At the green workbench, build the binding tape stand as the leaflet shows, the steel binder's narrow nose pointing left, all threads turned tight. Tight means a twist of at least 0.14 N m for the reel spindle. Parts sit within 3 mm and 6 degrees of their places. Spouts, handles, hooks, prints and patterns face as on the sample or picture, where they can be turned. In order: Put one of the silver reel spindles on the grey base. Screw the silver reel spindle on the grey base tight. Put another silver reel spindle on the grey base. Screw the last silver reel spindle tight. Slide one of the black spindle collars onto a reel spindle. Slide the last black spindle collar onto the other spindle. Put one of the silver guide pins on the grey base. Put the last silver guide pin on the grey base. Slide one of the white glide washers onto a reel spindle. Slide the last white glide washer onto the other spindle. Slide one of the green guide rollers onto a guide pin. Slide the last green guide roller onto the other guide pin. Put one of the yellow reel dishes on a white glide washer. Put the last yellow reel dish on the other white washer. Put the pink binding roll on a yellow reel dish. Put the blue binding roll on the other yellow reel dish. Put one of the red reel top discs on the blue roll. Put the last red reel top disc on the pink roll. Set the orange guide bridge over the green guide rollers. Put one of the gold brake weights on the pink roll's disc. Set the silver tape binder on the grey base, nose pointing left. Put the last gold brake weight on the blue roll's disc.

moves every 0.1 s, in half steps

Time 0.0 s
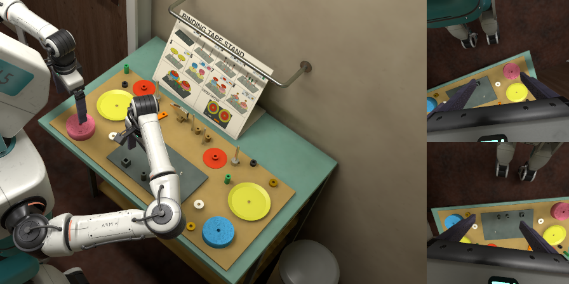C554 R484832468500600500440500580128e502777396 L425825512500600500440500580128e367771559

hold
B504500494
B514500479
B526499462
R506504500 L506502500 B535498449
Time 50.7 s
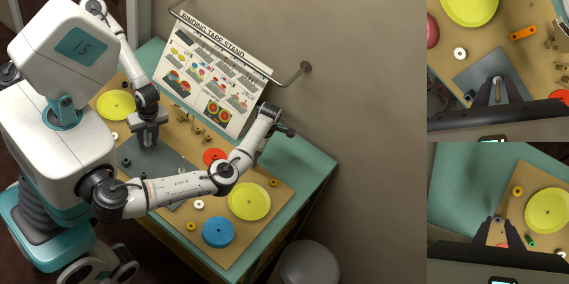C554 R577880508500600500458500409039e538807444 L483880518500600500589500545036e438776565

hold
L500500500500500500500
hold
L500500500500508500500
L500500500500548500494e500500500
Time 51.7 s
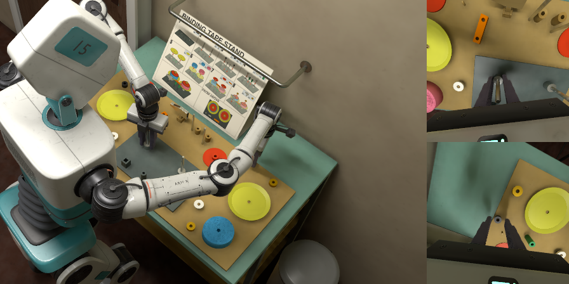C554 R577880508500600500458500409039e538807444 L483880517500600500592500461026e437779567

L500500500500612500500
L500500500500612500500
L500500500500610500500
L500500500500610500500
L500500500500612500500e499506502
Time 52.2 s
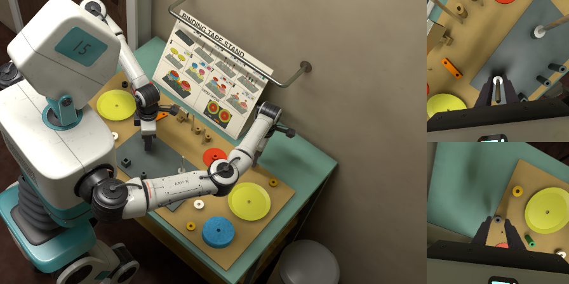C554 R577880508500600500458500409039e538807444 L483880517500600500502500400026e437781568

L500500500500612500500
L500500500500612500500
L500500500500612500500
L500500500500612500500e500500500
L500500500500612500500
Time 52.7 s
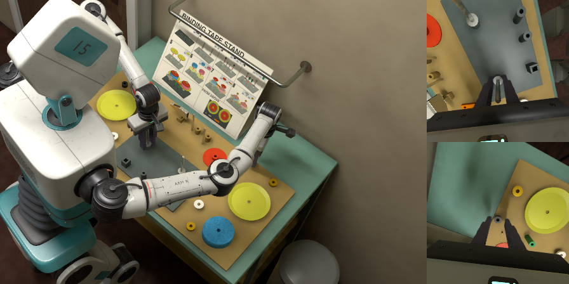C554 R577880508500600500458500409039e538807444 L483880517500600500414500449026e436783568

L500500500500612500500
L500500500500612500500
L500500500500612500500
L500500500500612500500e500500500
L500500500500612500500
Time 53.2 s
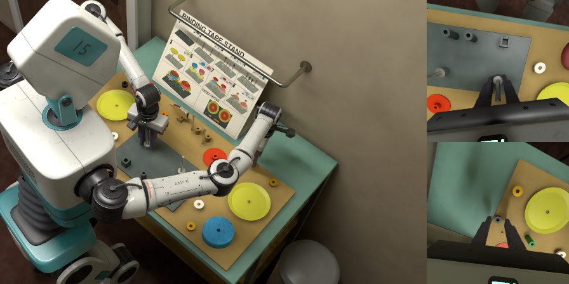C554 R577880508500600500458500409039e538807444 L483880517500600500413500549026e436784569

L500500500500612500500
L500500500500612500500
L500500500500612500500e500498500
L500500500500612500500
L500500500500612500500
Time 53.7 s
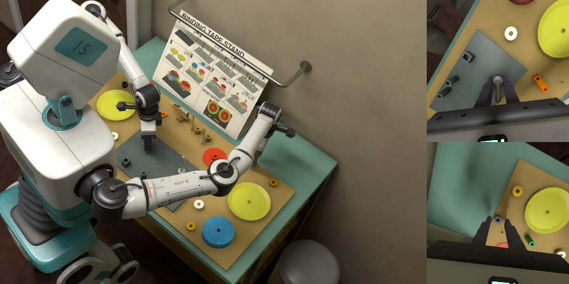C554 R577880508500600500458500409039e538807444 L483880517500600500500500600026e436785569

L500500500500612500500
L500500500500604500500
L500500500500564500500
L500500500500522500500
L500500500500504500500
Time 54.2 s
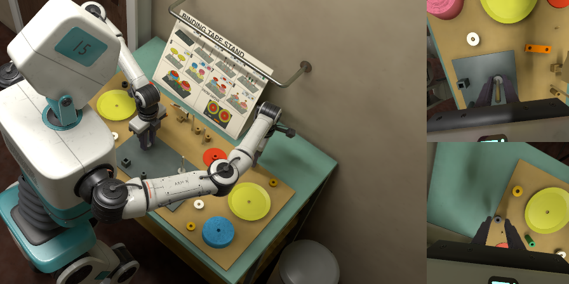C554 R577880508500600500458500409039e538807444 L483880517500600500565500576026e436786569

hold
L500500500500500500510
hold
hold
hold
L500500500500492500500
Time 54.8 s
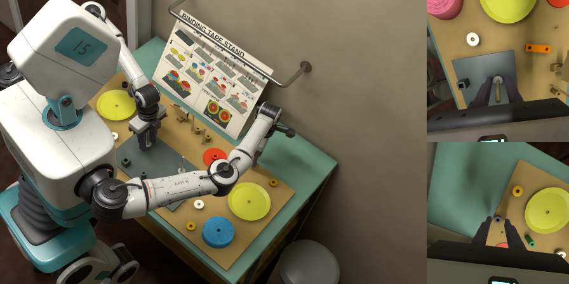C554 R577880508500600500458500409039e538807444 L483880517500600500565500576036e436786569

L500500500500454500500e501490498
L500500500500412500500
L500500500500392500500
L500500500500388500500
L500500500500388500500
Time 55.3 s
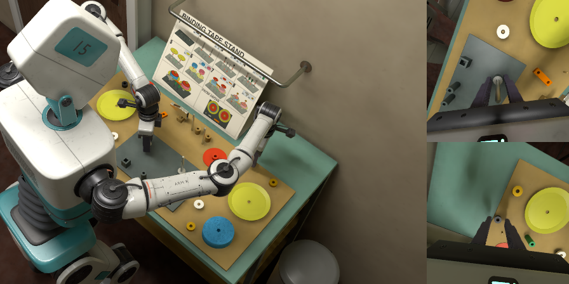C554 R577880508500600500458500409039e538807444 L483880517500600500495500600036e436785569

L500500500500388500500e500496500
L500500500500388500500
L500500500500388500500
L500500500500388500500e501492498
L500500500500388500500
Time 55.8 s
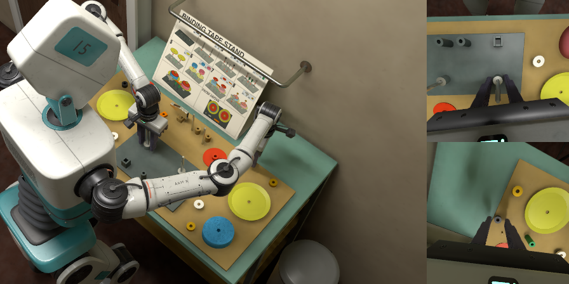C554 R577880508500600500458500409039e538807444 L483880517499600500411499545036e437784568

L500500500501388498500
L500500500501388498500
L500500500498390499500e501492496
L500500500498390499500
L500498500500388500500
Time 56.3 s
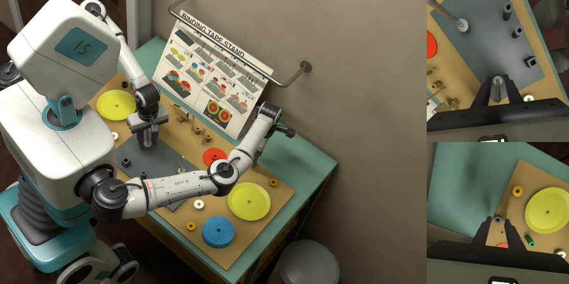C554 R577880508500600500458500409039e538807444 L483880517500600500416500445036e436782568

L500500500500388500500
L500500500500388500500
L500500500500388500500e505488493
L500500500500388500500
L500500500500388500500
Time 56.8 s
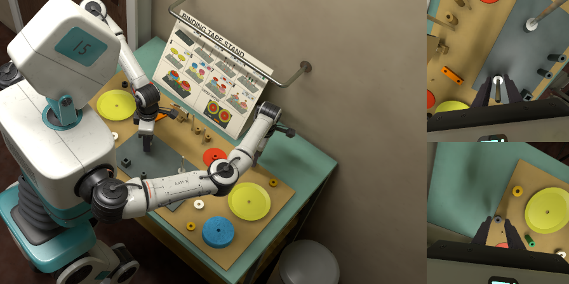C554 R577880508500600500458500409039e538807444 L483880518500600500507500400036e437780567

L500500500500388500500
L500500500500388500500
L500500500500388500500e502486494
L500500500500390500500
L500500500500390500500
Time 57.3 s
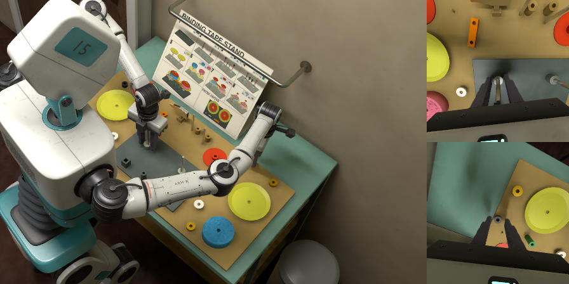C554 R577880508500600500458500409039e538807444 L483880518500600500590500456036e437778566

L500500500500388500500
L500500500500388500500
L500500500500396500486
L500500500500436500500
L500500500500476500500
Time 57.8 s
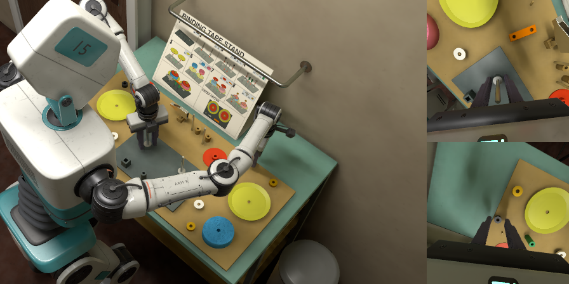C554 R577880508500600500458500409039e538807444 L483880518501600500590499544036e438777565

hold
L500500500500508500500
L500500500500548500500
L500500500500590500495e499504502
L500500500500608500500
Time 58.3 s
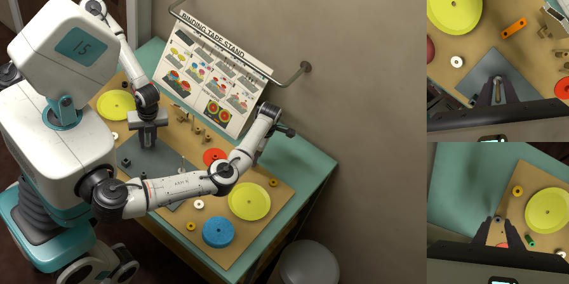C554 R577880508500600500458500409039e538807444 L483880518500600500599500513026e438777566

L500500500500610500500
L500500500500612500500
L500500500500612500500
L500500500500612500500e499504502
L500500500500612500500
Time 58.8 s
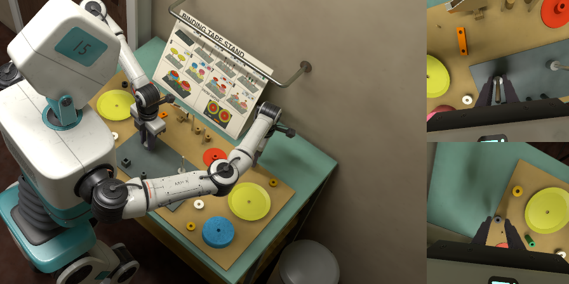C554 R577880508500600500458500409039e538807444 L483880517500600500560500420026e437780567

L500500500500612500500
L500500500500612500500
L500500500500612500500
L500500500500612500500e500500500
L500500500501612498500
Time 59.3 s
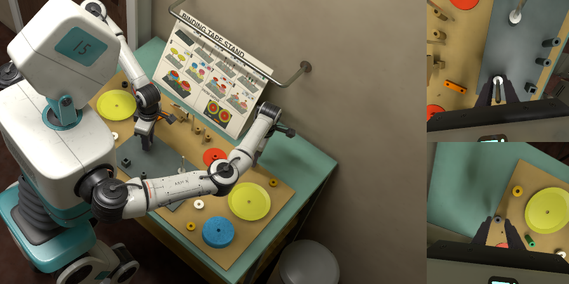C554 R577880508500600500458500409039e538807444 L483880517500600500460499408026e437782568

L500500500501612498500
L499500502500612500500
L499500502500612500500
L499500502500612500500
L499500502500612500500e500500500
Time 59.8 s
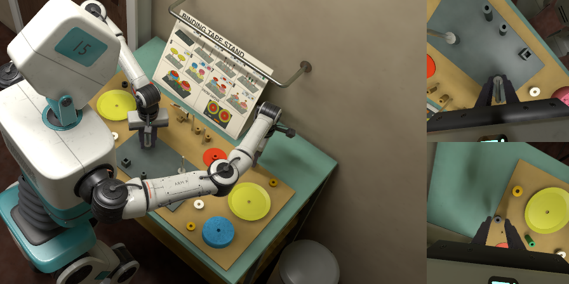C554 R577880508500600500458500409039e538807444 L483880517500600500401500489026e436784569

L499500502500610500500
L499500502500610500500
L499500502500612500500
L502500501500612500500
L502500501500612500500e500498500
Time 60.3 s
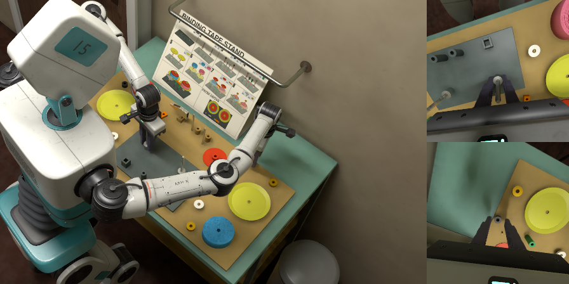C554 R577880508500600500458500409039e538807444 L483881517499600500441500581026e436785569

L502500501500612500500
L502500501500612500500
L502500501500612500500
L502500501500612500500
L502500501500604500500e497498503
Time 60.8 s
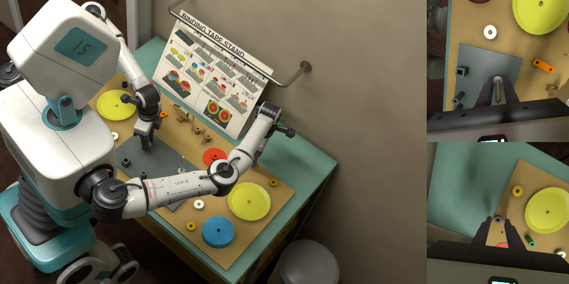C554 R577880508500600500458500409039e538807444 L483881517500600500541500591026e436786569

L502500501500566500500
hold
hold
hold
L500500500498500499510
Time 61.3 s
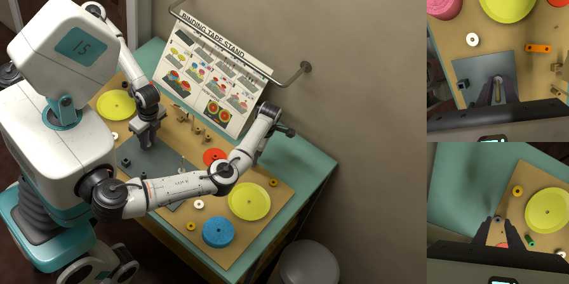C554 R577880508500600500458500409039e538807444 L483881518500600500566500575026e436786569

hold
L500500500500498500500
hold
hold
hold
L501500498500476500500
